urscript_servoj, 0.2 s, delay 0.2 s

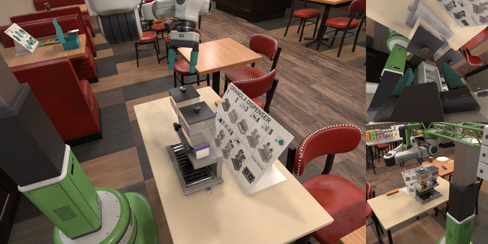R joints -82 81 87 142 -111 -91 -108, 500 3 1209, -29 -31 -91, 72 -69 0, 75. Torso joints 593. Base. Camera 313 -696 1549, 18 75 -63, 95 -30 -9
servoj([-1.4302, 1.4198, 1.5202, 2.4719, -1.9318, -1.5920, -1.8789])
rq_move(52)
set_torso([0.593])
set_base([0.000, 0.000, 0.0000])

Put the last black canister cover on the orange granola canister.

servoj([-1.4256, 1.4209, 1.5016, 2.4728, -1.9465, -1.6026, -1.8877])
rq_move(0)
set_torso([0.592])
set_base([0.000, 0.000, 0.0001])
